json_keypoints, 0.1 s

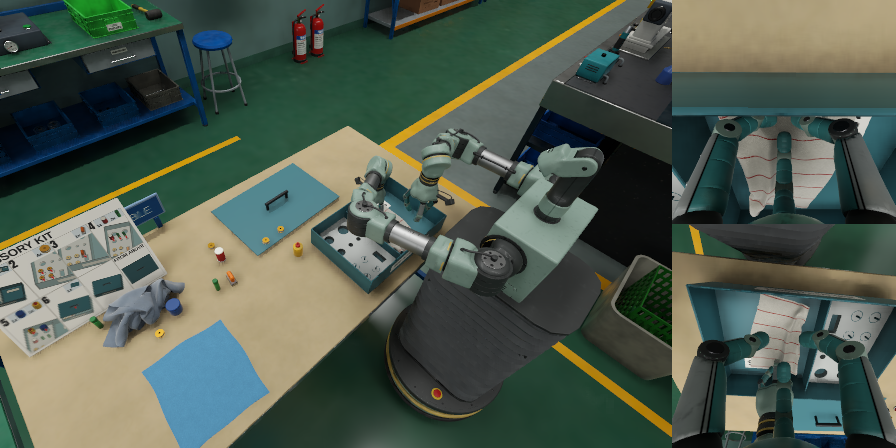R 348 68 189, 0 0 -100, 41 91 0, 40, tips 0 -28 146, 24 14 147, -25 14 147. L 541 64 20, 0 0 -100, 51 -86 0, 20, tips 0 18 146, 16 -9 146, -16 -9 147. Base. Camera -1 855 1062, 43 -47 -77, -69 -72 5
{"right": {"points": [347.6, 68.0, 309.2, 335.5, 41.0, 189.1, 360.3, 95.8, 189.4], "thumb": [0.0, -27.8, 146.3], "index": [24.1, 14.3, 146.7], "middle": [-24.7, 14.0, 146.9]}, "left": {"points": [540.6, 64.1, 139.5, 551.1, 46.7, 19.6, 530.8, 80.9, 19.5], "thumb": [0.0, 18.0, 146.4], "index": [15.6, -9.0, 146.5], "middle": [-15.5, -8.5, 146.6]}, "base": [0.0, 0.0, 0.000]}

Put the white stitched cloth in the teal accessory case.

{"right": {"points": [347.9, 67.7, 309.2, 335.8, 40.8, 189.1, 360.5, 95.5, 189.3], "thumb": [0.0, -28.3, 147.0], "index": [24.4, 14.1, 147.1], "middle": [-25.1, 14.6, 146.4]}, "left": {"points": [538.6, 56.3, 136.1, 549.2, 37.2, 16.2, 528.6, 74.6, 16.0], "thumb": [0.0, 19.3, 147.0], "index": [16.7, -9.0, 147.3], "middle": [-16.9, -8.7, 147.3]}, "base": [0.0, -0.2, 0.000]}
